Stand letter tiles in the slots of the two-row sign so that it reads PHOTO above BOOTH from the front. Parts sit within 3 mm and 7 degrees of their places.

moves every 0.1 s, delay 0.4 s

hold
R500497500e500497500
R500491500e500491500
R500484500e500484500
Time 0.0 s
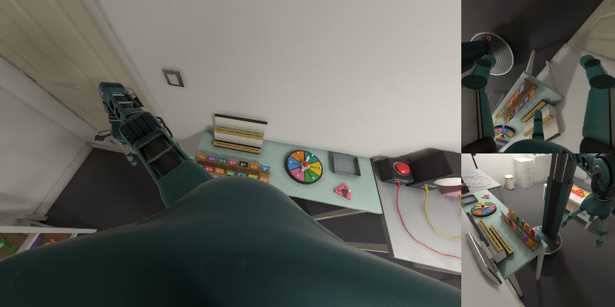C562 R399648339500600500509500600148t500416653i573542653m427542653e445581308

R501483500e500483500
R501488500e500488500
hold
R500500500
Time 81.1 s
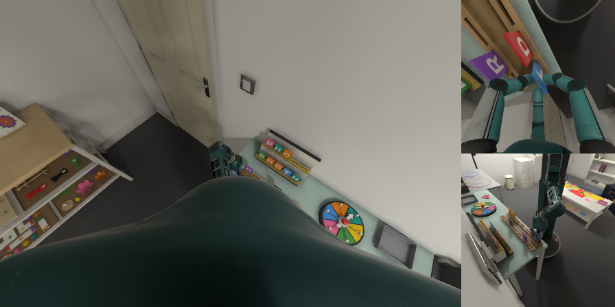C562 R505707334504600505401503516017t500484653i515509653m486508653e496642270

Rt500506499i499500499m501500499
R500499501t500506499m500500499
R500494501t500511493i483490489m515491490
R501487501t500520486i469482477m528484478
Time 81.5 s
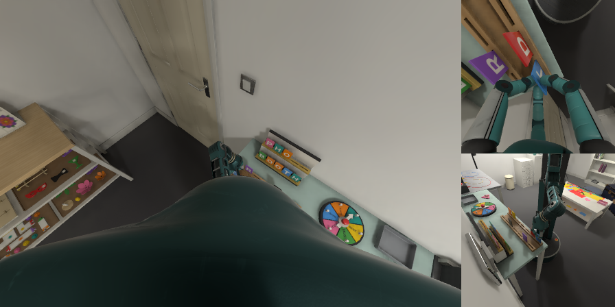C562 R505707334504600505401503516007t500489653i511506653m490506653e496642270

R501476500t500528478i461477464m536479466
R502466502i462478465m534480467
R508462506t500527480
R516464511m533481468
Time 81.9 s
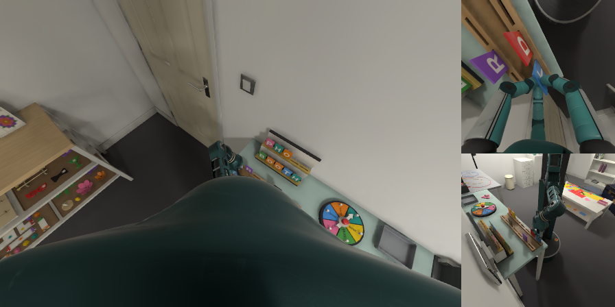C562 R505706334504600505401503516001t500493652i511506653m493504651e497642270

R531471510
R544478506499500501500
R552484501
R554488498499500500500
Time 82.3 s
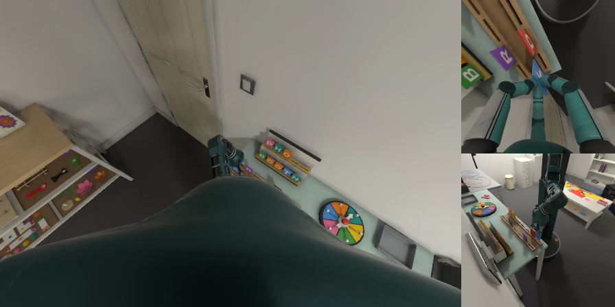C562 R506694336504600505401503516000t500494651i510506652m495503651e497642271

R554490497499500500500
R554490497
R554490497
R554491497499500500500
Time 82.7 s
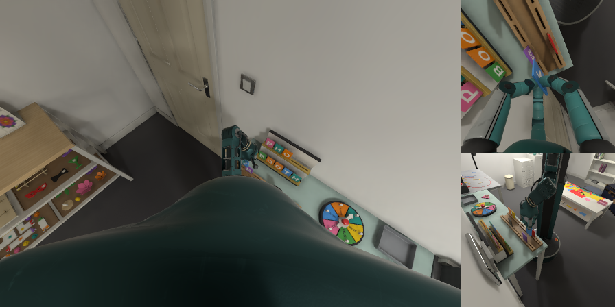C562 R525683338502600504401502516000t500494651i510506652m495503651e503640274

R554491497
R555490497
R554490498499500500500
R554491500
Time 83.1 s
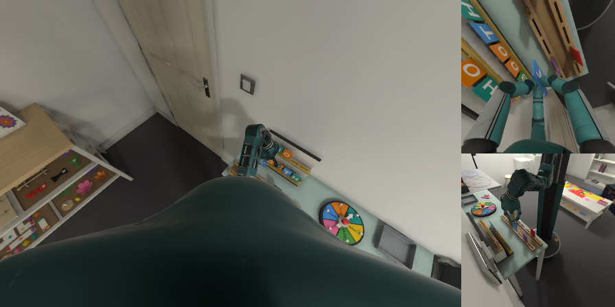C562 R548679336501600503401501516000t500494651i510506652m495503651e512638278

R549494504
R543496508
R534499512
R525500513
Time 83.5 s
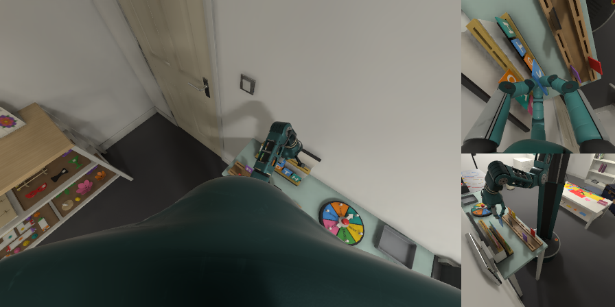C562 R568676336500600501401500516000t500494651i510506652m495503651e520635282

R515501512
R508501508
R503503504
R501504501
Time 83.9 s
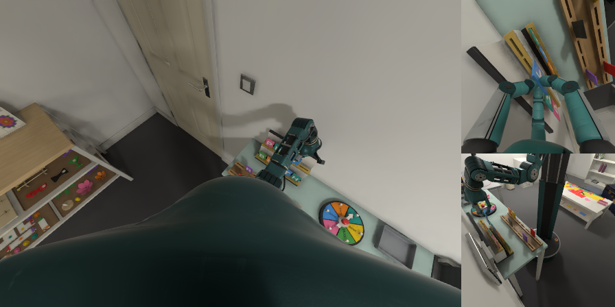C562 R588674339500600501401500516000t500494651i510506652m495503651e532626290

R500503500
R500502500
hold
hold
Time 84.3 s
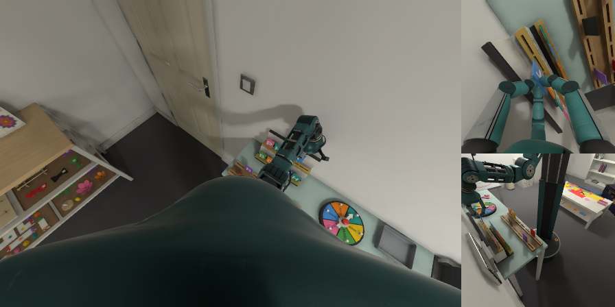C562 R592675342501600501401500516000t500494651i510506652m495503651e534624292

hold
R499506500500501502500
R500512499501501503500
R500513499
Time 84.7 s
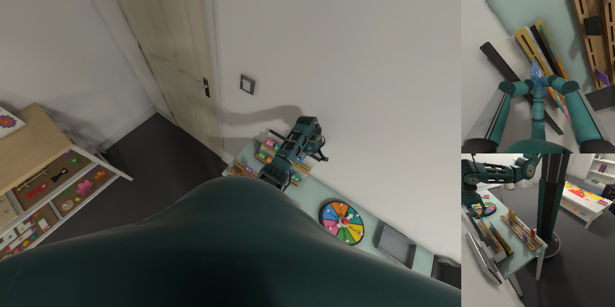C562 R592676342501600501401501516000t500494651i510506652m495503651e534624292

R500510500
R500507501
R500506501
R500506500
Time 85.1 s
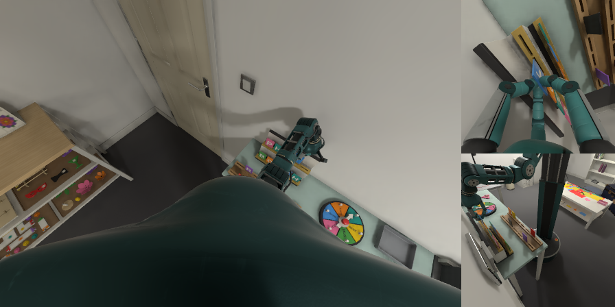C562 R592680342498600502401498517000t500494651i510506652m495503651e535624291

R499508500
R500507500
R500505500
hold
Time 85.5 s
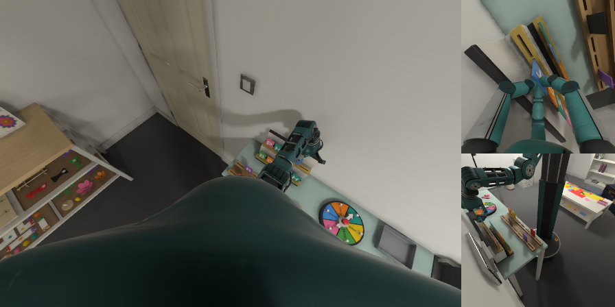C562 R592683342498600502401498517000t500494651i510506652m495503651e535624291

hold
hold
Rt500524483i466480470m530482472
Rt500511492i479488485m517490487
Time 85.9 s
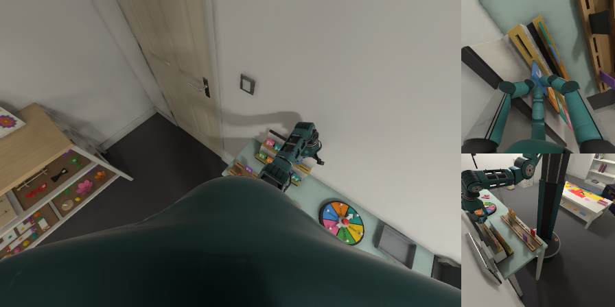C562 R591685342498600502401498517000t500494651i510506652m495503651e535624291

Rt500496500i497498497m499501499
R500500500t500490502i504502500m492505502
Ri504502500m491505502
Rt500493502i503502500m491505502
R500500500m496502501
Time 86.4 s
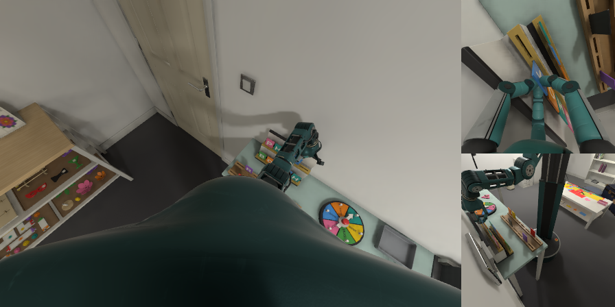C562 R591685342498600502401498517001t500493651i510506652m494503651e535624291

Rt500499500m499500500
R500497500t500501499i499500500m501499500
R500491500
R500485500t500497500i503502500m498501500
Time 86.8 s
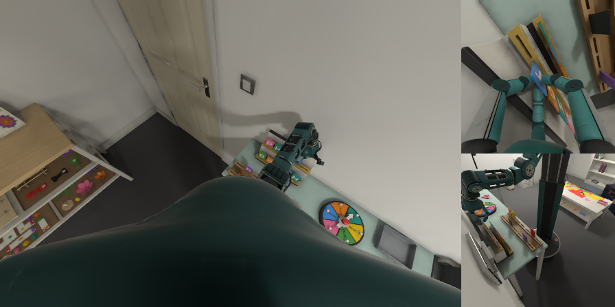C562 R592685342498600502401498517017t500484653i514508652m485509653e535624291

R500481500t500496500
R499484492
R497493480
R494503466
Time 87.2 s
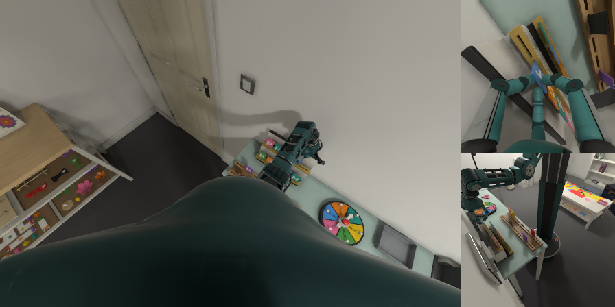C562 R592681342498600502401498517016t500484652i514508652m486508653e535624291

R492510456500499499500
R491515450
R490517448501500499500
R490517448501500499500
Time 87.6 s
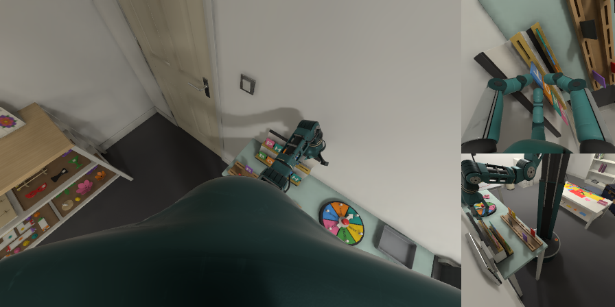C562 R591678336498600502401498517022t500480652i517510652m484510653e534626288

R490517449500500498500
R490517449500500498500
R491517449
R491517450500500499500
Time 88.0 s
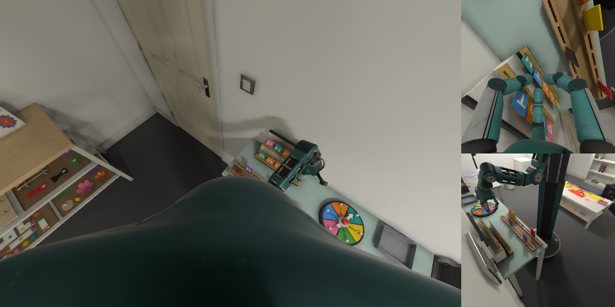C562 R586684313500600504401500516023t500480652i517510652m483510653e523639269

R491516451501500498500
R492514456
R493512464
R495509474
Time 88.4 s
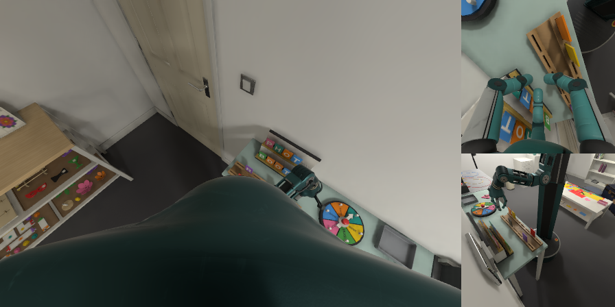C562 R582692292502600504401502516023t500480652i517510652m483510653e511644254

R497506484
R499504491
R499504497
R499504499
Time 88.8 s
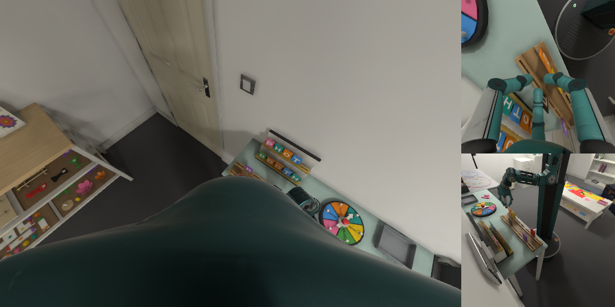C562 R580697276504600505401503516023t500480652i517510652m483510653e501645247

R500503500
hold
hold
hold
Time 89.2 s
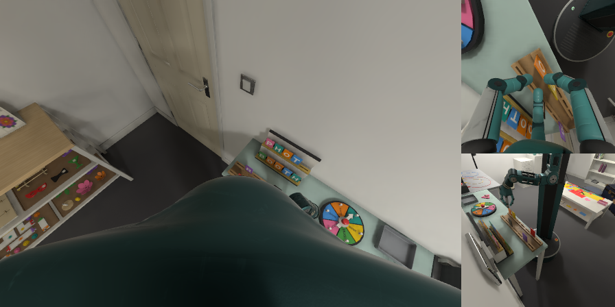C562 R579698274504600505401503516023t500480652i517510652m483510653e499645246

R500504500
R500509500
R500515500
R500518500
R500516500
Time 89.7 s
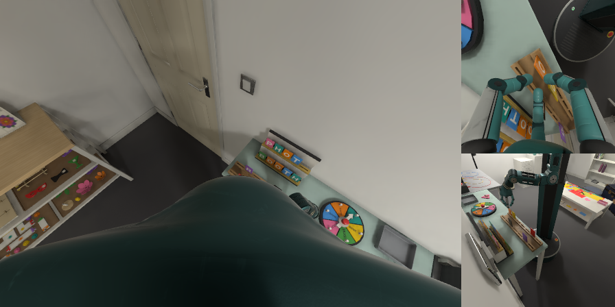C562 R579699274504600505401503516023t500480652i517510652m483510653e499645246

R501511500
R501505500
hold
hold
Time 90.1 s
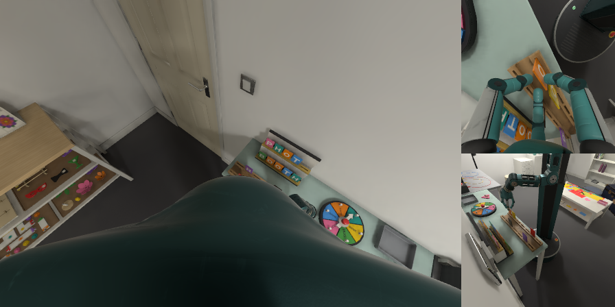C562 R579705274504600505401503516023t500480652i517510652m483510653e500645246

Rt500502500i498499500m503498500
Rt500504500i496498500m505497500
Rt500504500
Rt500504500i496498500m505497500
Rt500504500i496498500m505497500
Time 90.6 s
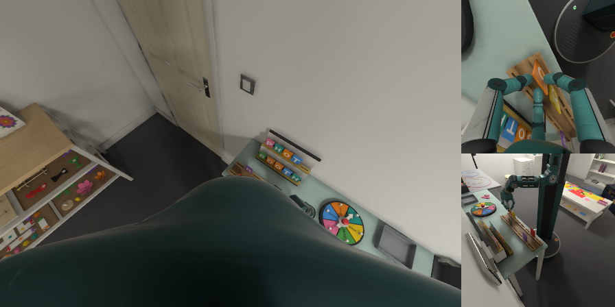C562 R579707274504600505401503516023t500480652i517510652m483510653e500645246

Rt500504500i496498500m505497499
Rt500504500i496497500m505497499
Rt500504501i499500500m501499500
R500499500t500505500
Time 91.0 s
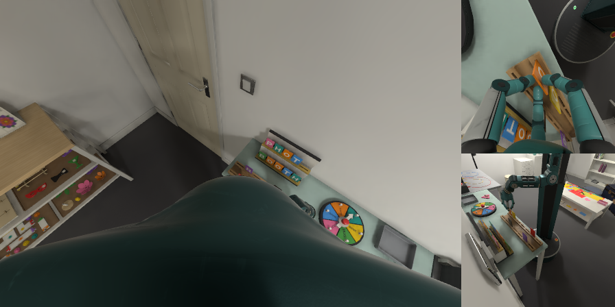C562 R579707274504600505401503516011t500486652i513507652m490506653e500645246

R500494500t500505500
R500486501t500506497i491495496m508495496
R501476505t500516490i476486484m522487484
R504469511t500525481i465480470m533481470
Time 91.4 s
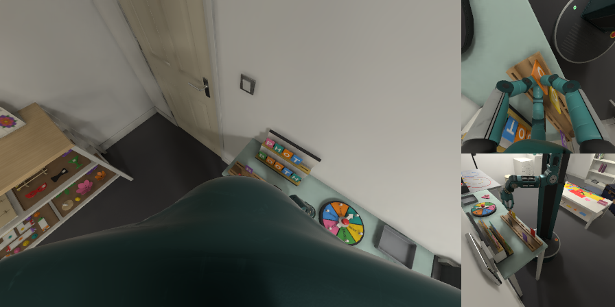C562 R579707274504600505401503516006t500490653i512507653m492505653e500645246

R509468525t500528478i463479466m535480465
R513472537499500501500
R515475546t500527480m534480467
R516477550498500502500
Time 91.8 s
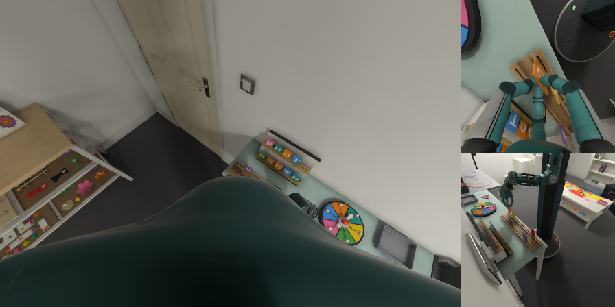C562 R580698276504600505401503516000t500494651i510506652m494503652e501645247

R517477551
R517476551499500501500
R517477550
R517478550499500501500
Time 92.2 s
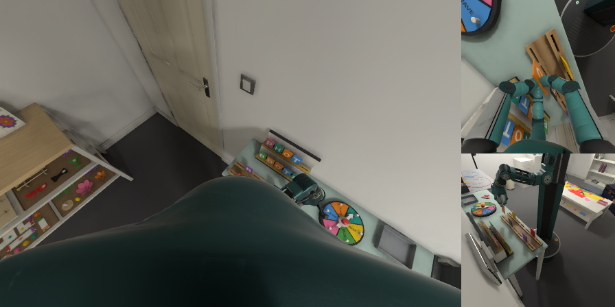C562 R586687294503600503401502516000t500494651i510506652m495503651e514643257

R519483547
R520487543
R518493535500500500500
R515497527
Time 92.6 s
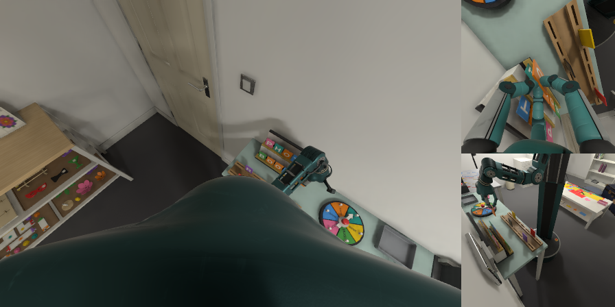C562 R593678315501600501401501516000t500494651i510506652m495503651e528636273

R511500517
R507501510
R503502504
R501503501
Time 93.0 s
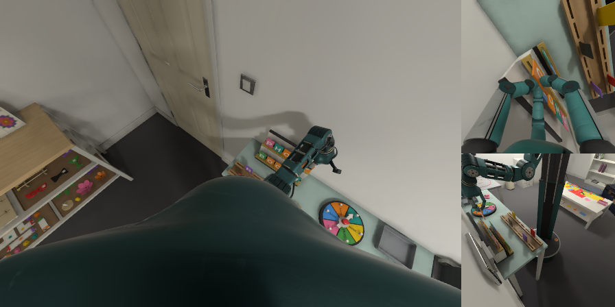C562 R600674329501600500401501516000t500494651i510506652m495503651e536628283

R500503500
R500503500
hold
hold
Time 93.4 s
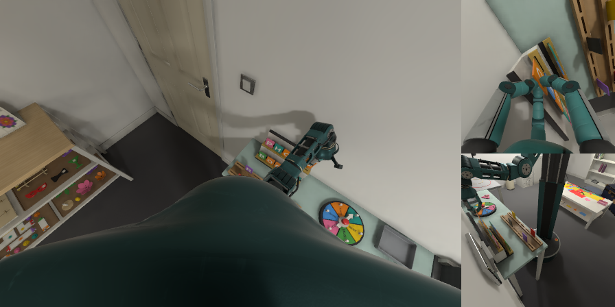C562 R603675333501600501401501516000t500494651i510506652m495503651e539624288

hold
R500506500501500502500
R500512500501499503500
R501512499
R501509499
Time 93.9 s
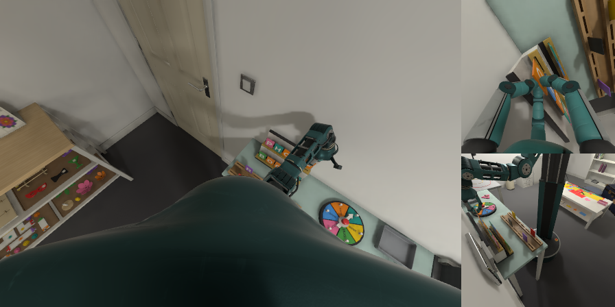C562 R603676333501600501401501516000t500494651i510506652m495503651e539624288

R500507500
R499506500
R499507500
R500508500
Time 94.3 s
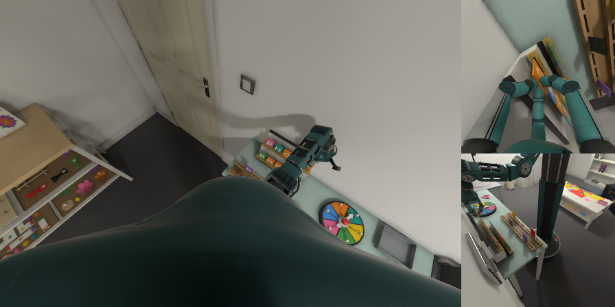C562 R603680333498600502401498515000t500494651i510506652m495503651e540624287

R501507500
R500505500
hold
hold
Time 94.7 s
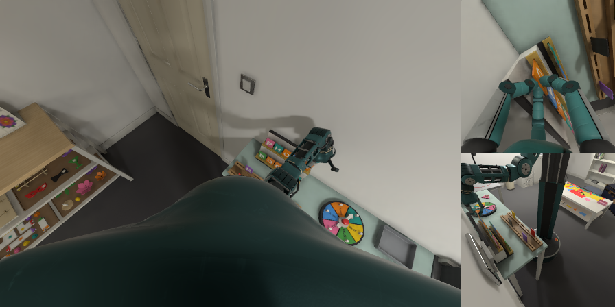C562 R603683333498600502401498515000t500494651i510506652m495503651e540624287

Rt500521486i471484478m527484477
Rt500507496i489494494m510494494
Rt500499500i501500500m499500500
Rt500499500
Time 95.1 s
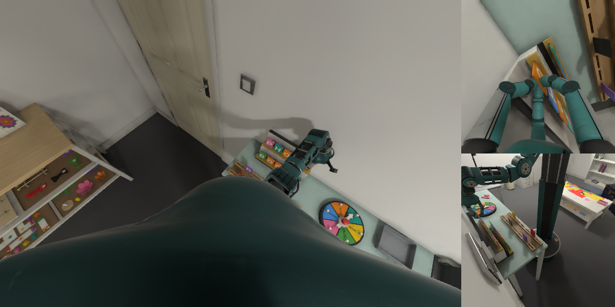C562 R603685333498600502401498515000t500494651i510506652m495503651e540624287

Rt500499500i501500500m499501500
Rt500498499i501500499m499501499
Rt500495499i503502499m495503499
Rt500495500i503502499m495503500
Rt500495501m495503501
Ri500500501
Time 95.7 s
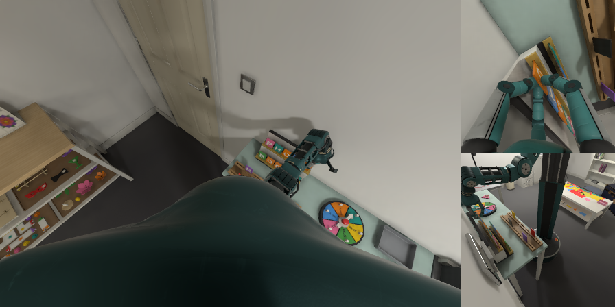C562 R603685333498600502401498515005t500491651i513507653m492505652e540624287

R500499500t500498501i499499501
R501495500
R501489500t500496501i502501500m496502501
R501480501t500495500m496502500
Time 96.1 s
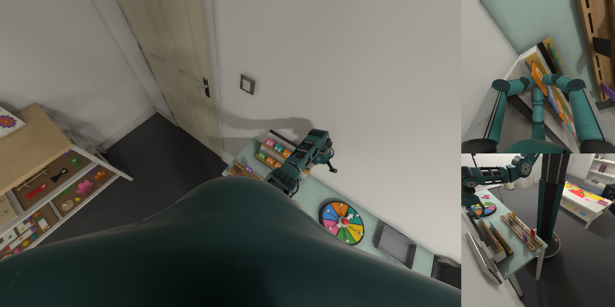C562 R603685333498600502401498515015t500486652i515509652m487507652e540624287

R499473500t500497500i502501500m498501500
R496468497499500500500t500494500i505503500m494503500
R492466493t500489500i510506500m490506500
R487465487499501499500t500484500i514508500m486508500
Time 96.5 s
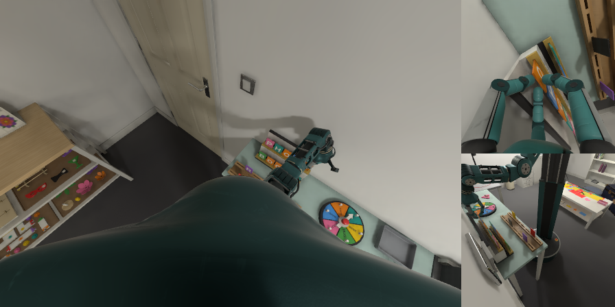C562 R603680333498600502401498515020t500482653i516509653m484509653e540624287

R483465483t500483500i516509500m484509500
R481469481499500500500t500483500i516509500m484509500
R482474483t500483500i516509500m484509500
R487482487t500487500i512507500m488507500
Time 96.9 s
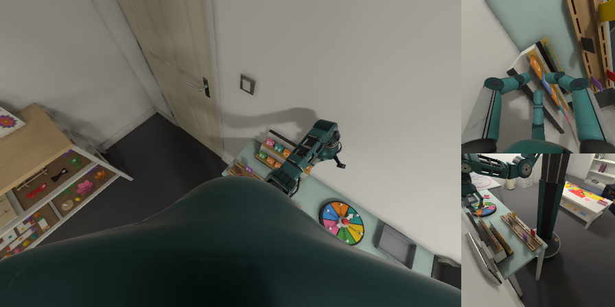C562 R600666330500600501401499516040t500471652i524514653m476514652e538625286

R492489492
R496496496
R499499499
hold
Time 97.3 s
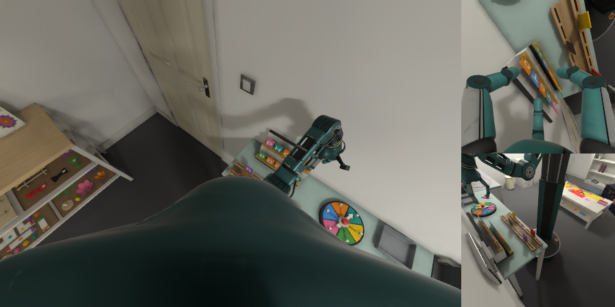C562 R594656324500600501401500516078t500452653i541524653m459523653e536628284

hold
hold
hold
hold
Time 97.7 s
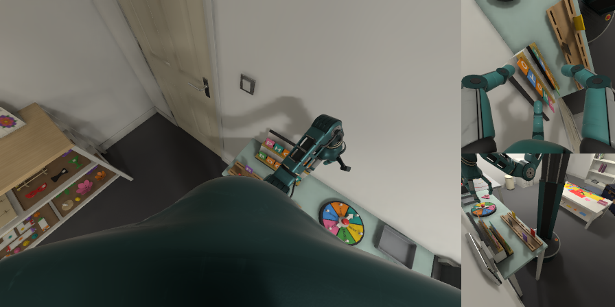C562 R592654322500600500401500516089t500447653i545526653m455526652e535629283

hold
hold
hold
hold
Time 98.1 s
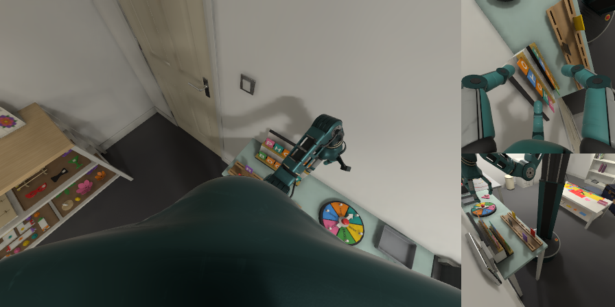C562 R592654322500600500401500516089t500447653i546526653m454526652e535629283

hold
hold
hold
hold
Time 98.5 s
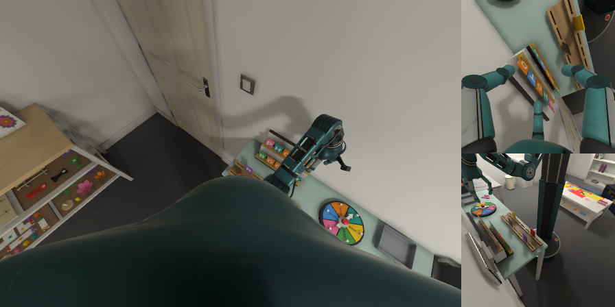C562 R592654322500600500401500516089t500447653i546526653m454526652e535629283

done
